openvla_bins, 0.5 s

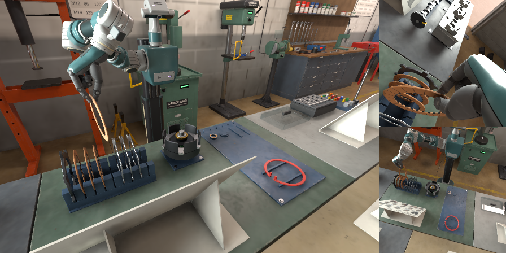R -283 -84 538, -1 87 49, -87 24 -43, 0, tips 15 41 124, 17 54 125, 7 45 63, -10 42 56, -22 42 51. Base. Camera 524, 2 -87 -49

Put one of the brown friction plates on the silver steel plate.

146 101 141 136 171 101 0 128 128 128 128 128 128 128 128 128 127 129 128 128 128 128 128 128 128
